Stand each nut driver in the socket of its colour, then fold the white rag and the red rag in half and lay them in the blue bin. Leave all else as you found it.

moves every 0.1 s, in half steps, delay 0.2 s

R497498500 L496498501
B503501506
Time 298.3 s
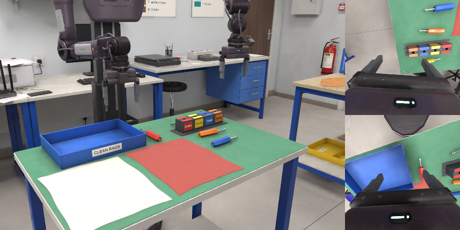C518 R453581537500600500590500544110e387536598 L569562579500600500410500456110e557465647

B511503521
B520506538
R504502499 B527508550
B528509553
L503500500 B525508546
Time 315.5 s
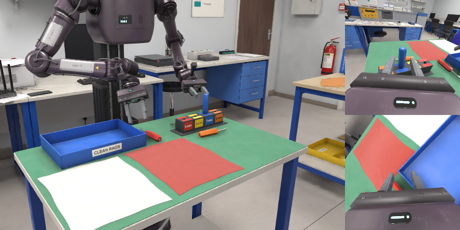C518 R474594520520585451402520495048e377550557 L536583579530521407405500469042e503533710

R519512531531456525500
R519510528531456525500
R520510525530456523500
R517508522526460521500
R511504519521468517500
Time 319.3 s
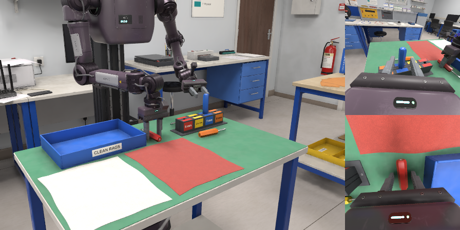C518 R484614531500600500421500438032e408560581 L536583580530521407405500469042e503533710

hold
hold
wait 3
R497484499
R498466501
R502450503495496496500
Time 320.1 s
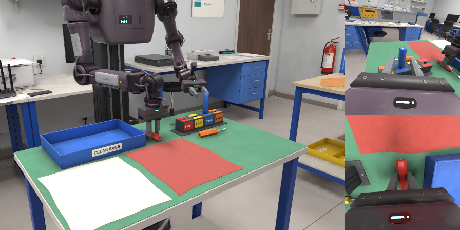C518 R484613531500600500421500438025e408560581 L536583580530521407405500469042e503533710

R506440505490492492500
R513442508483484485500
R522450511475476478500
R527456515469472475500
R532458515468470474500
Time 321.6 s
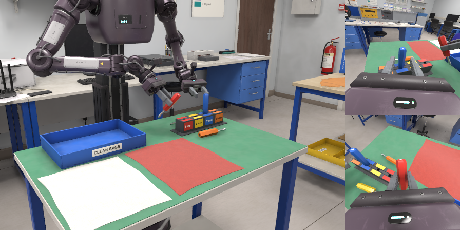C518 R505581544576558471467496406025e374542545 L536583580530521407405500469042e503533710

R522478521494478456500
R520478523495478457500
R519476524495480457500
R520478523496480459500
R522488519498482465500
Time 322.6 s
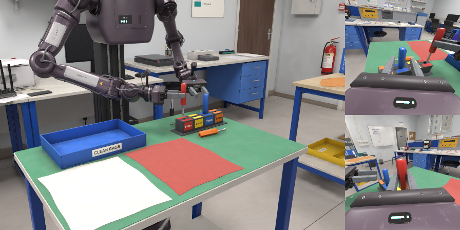C518 R517576552600500496496500400025e378546548 L536583579530521407405500469042e503533710

hold
R499502498
R502506496
R503506498
R500506500
R498514501
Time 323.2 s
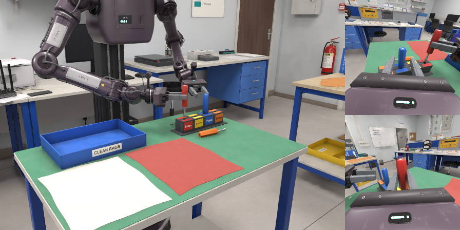C518 R518577551600500496496500400025e379546548 L536583580530521407405500469042e503533710

R497522502
R497530502
R497546502
R497562502
R496574501
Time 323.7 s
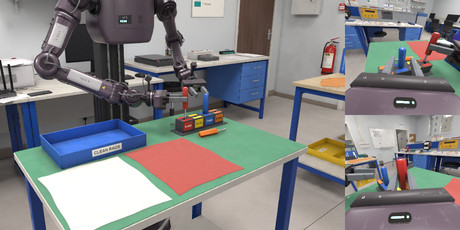C518 R518579552600496496496500400025e381548550 L535583580530520407405500469042e503533710

R493566500
R491558501 L501500497
hold
R491542501
hold
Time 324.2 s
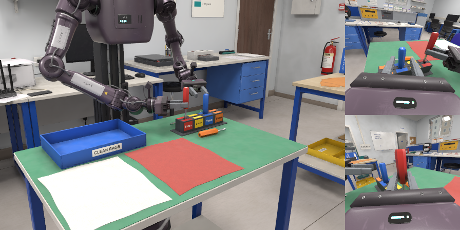C518 R519585551600494496496500400025e384550552 L535583580530521407405500469042e503533710

hold
R491534501
R494526502501500509500
R494516502500500507500
R494504502501504504500
R494496502501512502500
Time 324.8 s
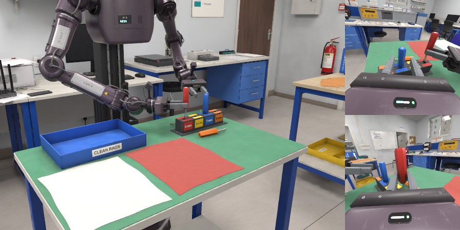C518 R519585551600495496496500400025e383550551 L535583580530521407405500469042e503533710

R492488503499518498500
R492486503499520498500
R494494502499520498500
R496498501
R497498499500504500500
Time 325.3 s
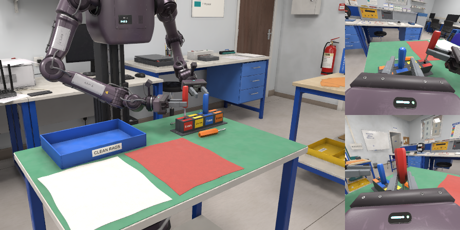C518 R518584552598495482482500402025e382552558 L536583580530521407405500469042e503533710

hold
hold
hold
hold
R498500504
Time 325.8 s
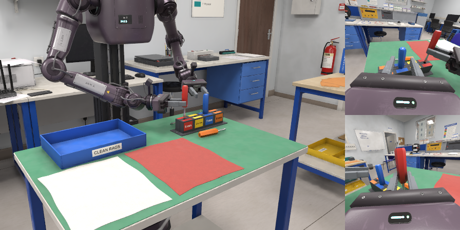C518 R518583551598495479479500402025e382552558 L536583580530521407405500469042e503533710

hold
hold
R498498501
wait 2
R498502501
R498506501
R497512499
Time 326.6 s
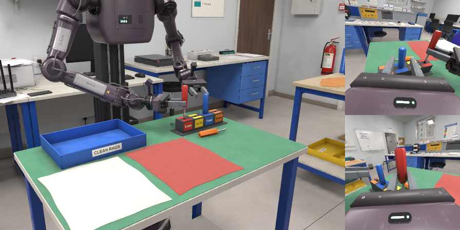C518 R518584552598495479479500402025e382553559 L536583580530521407405500469042e503533710

R497520499
R497528499
R498534501
R498534501
R497530499
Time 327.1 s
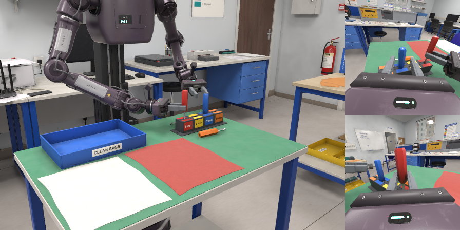C518 R518590552598495479479500402025e385554560 L536583580530521407405500469042e503533710

R498522501
R498514501
hold
hold
hold
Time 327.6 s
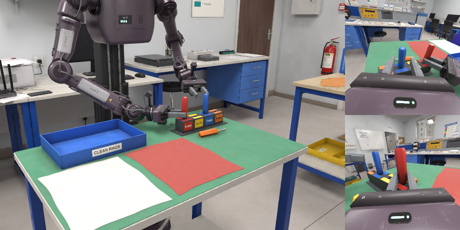C518 R518596552598495479479500402025e387555562 L536583580530521407405500469042e503533710

R497500499500500500517 L498484494509498492500
R496498501 L500466486519496485504
R488488503 L501446473529494475500
R477476506 L504432463538494464506
R463462506 L507434449543498456500
R457454508 L511448434544506451500
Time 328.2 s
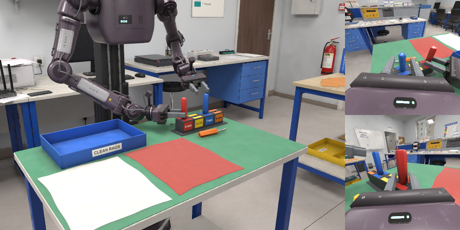C518 R516594552598495479479500402042e384554561 L536575575537531412407519468043e504535708

R461460507 L516466417545518445500
R473470506 L520478402544526441500
R488484503 L523488399544530443500
L523494407544530448500
L516508431546526464500
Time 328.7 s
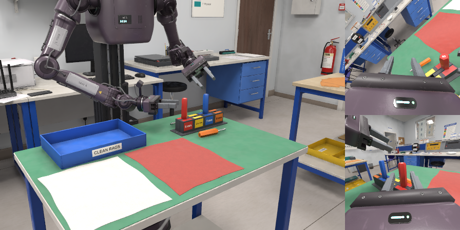C518 R507585554598495479479500402042e374550558 L541564553546543422429571498048e512551681

L504524456545520481500
L496540481547516497500
L491550497547510509500
L491554504547506512500
L491556504548506513500
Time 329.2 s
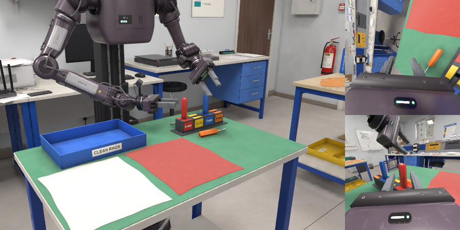C518 R507585554598495479479500402042e374550559 L543571539541566437449574544048e518555660

L489554502548508513500
L488552503548508513500
R498498501 L490550507548506513500
L490550507547506512500
L490548507547506512500
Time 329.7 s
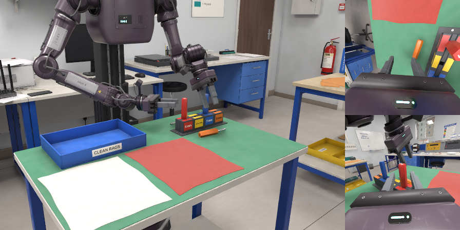C518 R507585554598495479479500402042e374550558 L541586539528592471447540575048e510556640

L490542507544506511500
L492530506534506508500
L495520503523504506500
L498508504
L499500503503500501500
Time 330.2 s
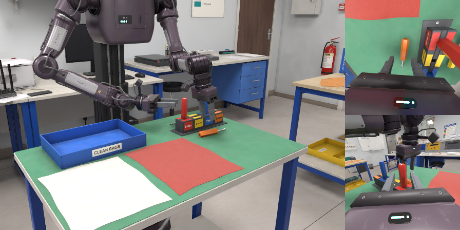C518 R507585554598495479479500402042e374550558 L538598540518598508449503586048e510551624

L501498504
hold
L499500503
hold
hold
R501500502 L502500503
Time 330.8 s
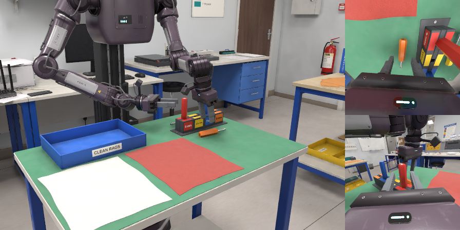C518 R507585554598495479479500402042e374550558 L538599540518598511449500586048e510551623

hold
hold
hold
L499508503
L502522503
L505538507
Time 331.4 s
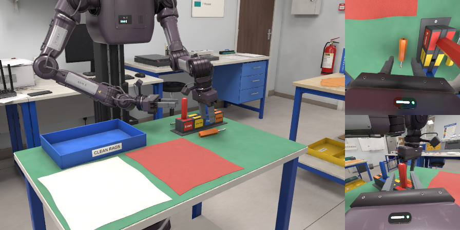C518 R507585554598495479479500402042e374550559 L539599541518598511449500586048e510551623

L506548505499498498500
L506550505
L505542507
L501528504498500501500
L499514503
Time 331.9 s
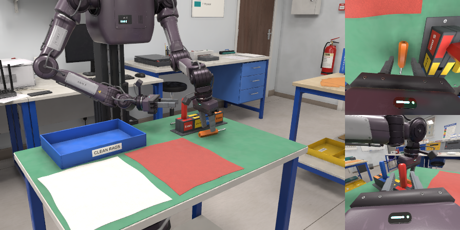C518 R507585554598495479479500402042e374550559 L540611542518598511448500586048e511551624

L501504502
hold
hold
L499498503500500500460
L499498503500500500460
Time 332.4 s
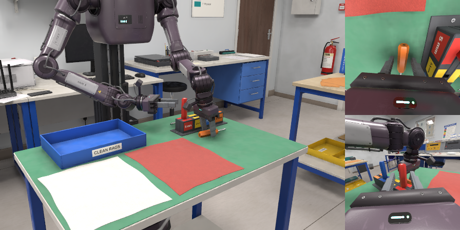C518 R507585554598495479479500402042e374550559 L540614542518598510449500586048e511551624

L498498501500500500460
hold
L498498501500500500461
L499500503
hold
hold
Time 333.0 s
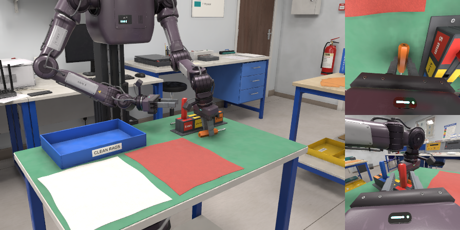C518 R507585554598495479479500402042e374550559 L540614542518598510449500586025e511551624

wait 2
L499484503
L499468503
L504448502494496499500
L509434503486490497500
R499498503 L519430506475482495500
L527434508467474494500
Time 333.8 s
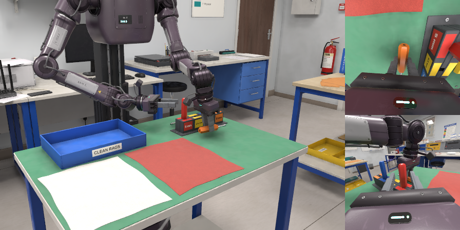C518 R507585554598495479479500402042e374550559 L541606542518598508447503585025e510552627

L534436508461468493500
L538438506457466493500
L536438507456466492500
L537436508454466490500
L540436509454466490500
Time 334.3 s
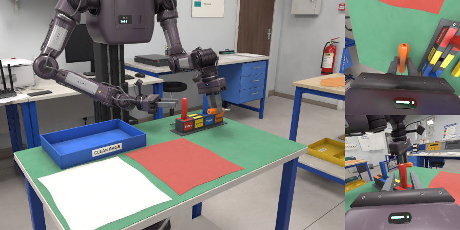C518 R507585554598495479479500402042e374550558 L550588543525594479427533560025e509556641

L541436511456466492500
L540434512454466493500e507500542
L536438514454466493500e505500543
L527454525453468496500
L516472538451472502500
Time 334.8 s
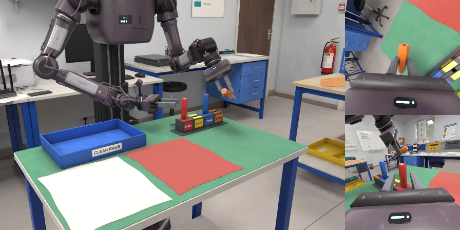C518 R508585554598495479479500402042e374550558 L561570546544576452418556514025e511557654

L502496557448476509500
L492518573444480514500e351498565
L484528583444484517500
L477530583443486519500
L465524577444488521500
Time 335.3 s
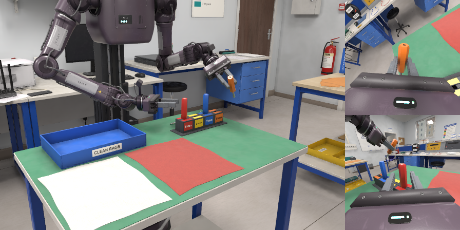C518 R507585554598495479479500402042e374550558 L563568560553552433416544468025e480557672

L457518568446492520500
L457514551452494518500
L464514532462498516500
L480516514478500507500
L493514500489500502500
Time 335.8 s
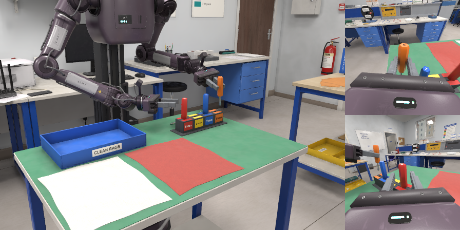C518 R507585554598495479479500402042e375550558 L553574578552525418415506448025e461546686

L498508497
hold
hold
hold
hold
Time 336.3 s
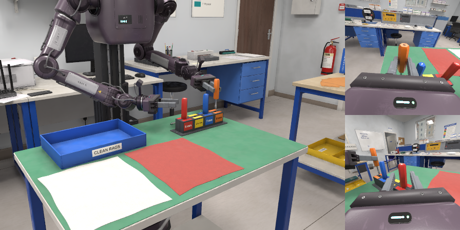C518 R508585554598495479479500402042e375550558 L552577578551520417415500448025e461546686

L501502502
L500508500
L498514501
L498520501
L498528501
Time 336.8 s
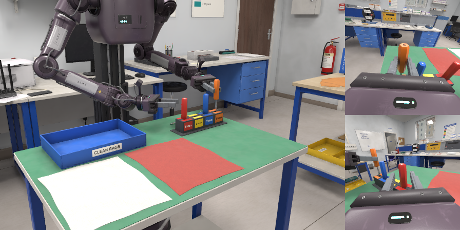C518 R508585554598495479479500402042e375550558 L552578578551520417415500448025e461546686

L498536501
L499542503
L499540503
L498530501
L498518501
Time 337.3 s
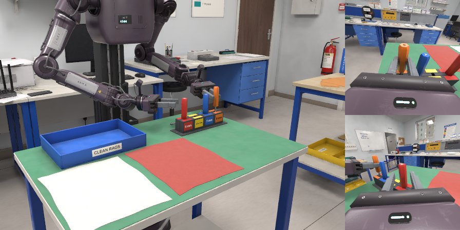C518 R507585554598495479479500402042e375550558 L552588579551520417415500448025e463548684

L499508503
hold
hold
R493496493511504498500 L498500501500500500517
R485494481525510495500 L498498504
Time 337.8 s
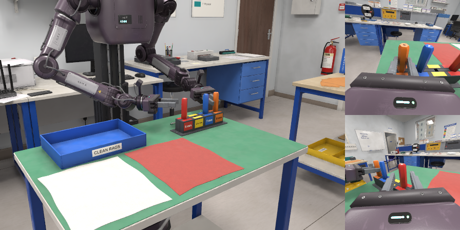C518 R507585554598495479479500402042e374550558 L552591579551520417415500448025e464548684

R475490466542516493500 L492490510
R465486456552520491500 L487480521
R460486452559524491500 L478468532503502501500
R459486451564526490500 L470460538504506499500
R459488451564526490500 L470456530509516496500
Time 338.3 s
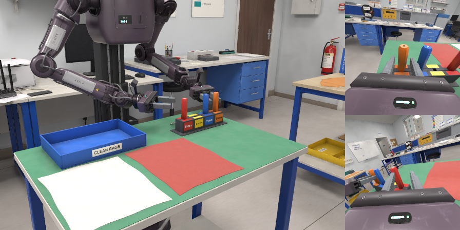C518 R501583545594499465467534412042e368549563 L550589582551521417415500448042e461545688

R461488449564524490500 L474458518517528496503
R462490451564524490500 L475460505523536494500
R463490453564526490500 L474464498524540493504
R460492452560530488500 L474464498524542493500
R458494453557534488500 L476460500526544492505
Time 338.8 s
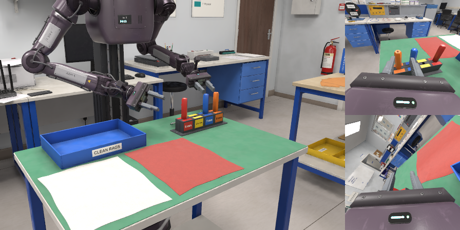C518 R490580532584518449457580458042e359544566 L542577587532532411405510470042e470538702

R458496453554538490500 L474460501526544492500
R458498453551540489500 L474466501527544494500
R458500453550540488500 L474478501527542494500
R457500454550542488500 L475492502528540495500
R458500456551542489500e502506518 L473524504531538496500
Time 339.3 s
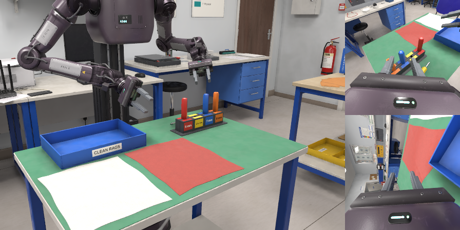C518 R479579518567540438464591519042e356543570 L535568587498554416403519514047e502534709

R459502458551540489500e505508518 L472554505534536496500
R460500459548540489500e512512521 L471576508534534496500e589494454
R461500464545538491500e524522532 L472586509534532496500e573506443
R469498473536530492500e533528538 L472586509534530496500
R478500481525520495500 L474578508532530497500e557510432
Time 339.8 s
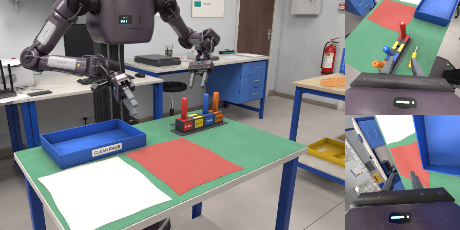C518 R468579506549563440490573568042e359546576 L528581588475577441415512551047e528532699

R487500492512510497500 L480558506523524499500e548502443
L487540506516514499500e533498460
L492520506509506499500e517498479
hold
L496498501
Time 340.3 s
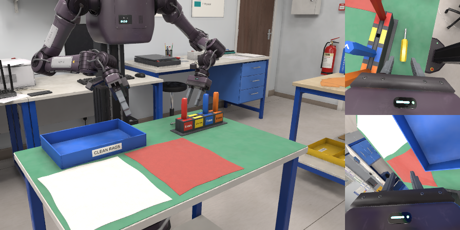C518 R464579503543571444502561579042e364550581 L524598589467588466428500569047e539532686

hold
hold
hold
hold
L497498499
hold
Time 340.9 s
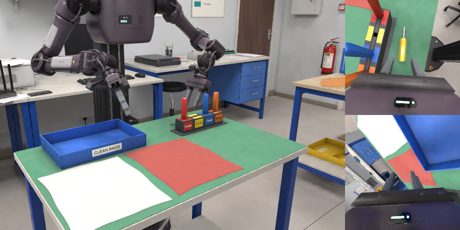C518 R464579503544571444502561579042e364550581 L523598589467588466428500569047e539532686

hold
hold
L496508498
L492520496
L487538492
L485550489
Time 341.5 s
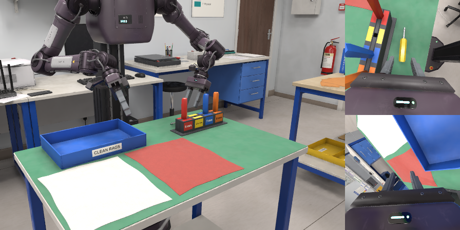C518 R464579503544571444502561579042e364550581 L523599589467588466428500569047e538534685

L485550489
L489544491
L493530493
L493516497
hold
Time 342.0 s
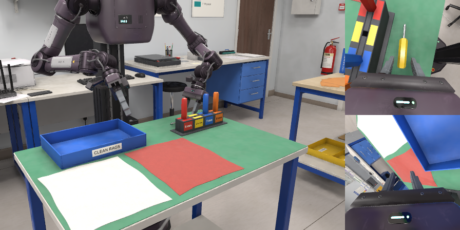C518 R464579503544571444502561579042e364550581 L519612586467588466428500569047e534539682

hold
L498498501500500500460
L498500501500500500460
L498500501500500500460
hold
L498498501500500500469
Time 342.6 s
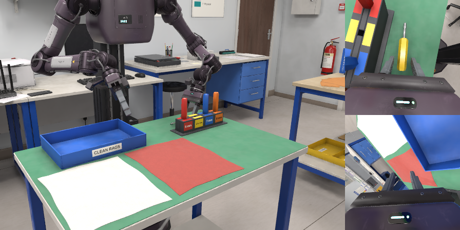C518 R464579503544571444502561579042e364550581 L519613585467588466428500569038e534539682

hold
hold
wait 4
L498482501
L500464500499502498500
L501450497497506492500
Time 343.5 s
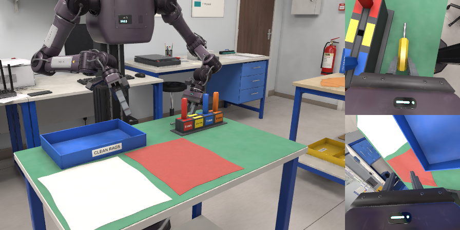C518 R464579503544571444502561579042e364550581 L519612585467588466428500569025e534539682

L499442496494510485500
L500448490487520470500
L501460487482530459500
L500468483480534453500
L501468480478534450500
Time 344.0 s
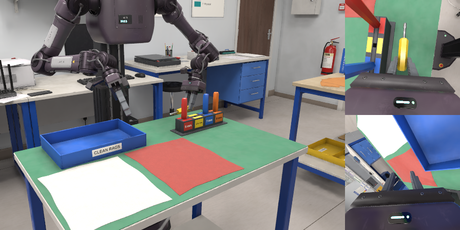C518 R464579503544571444502561579042e364550581 L519599583481590462442521578025e538534684

L500468478477536448500
L499468477477536448500
L499468477477536448500
L499466477477536448500
L501462477478538447500
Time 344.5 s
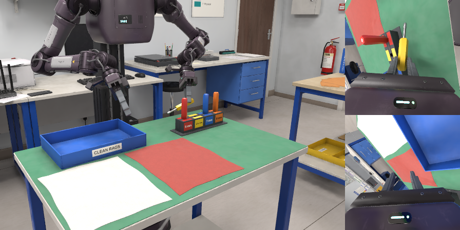C518 R464579503544571444502561579042e364550581 L520590577508583445490556582025e539529691

L505460479480538446500
L511456478485540442500
L516450477487542439500
L517446476489544437500
L517448476492542438500
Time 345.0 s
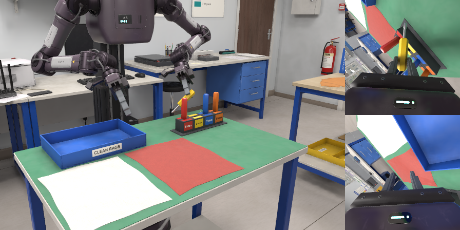C518 R464579503544571444502561579042e364550581 L522579570522564426550557565025e541524692

L515456475498538436500
L513466477505532436500
L510484476508524441500
L509500477508516451500
L506508481506508469500
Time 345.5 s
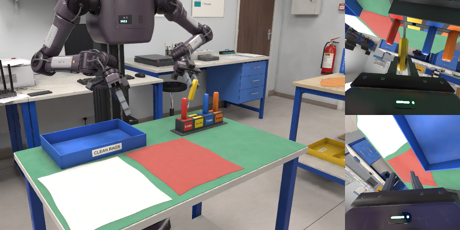C518 R464579503544571444502561579042e364550581 L526569564529549418590515541025e542526689

L504512488504504485500
L501508494
hold
hold
hold
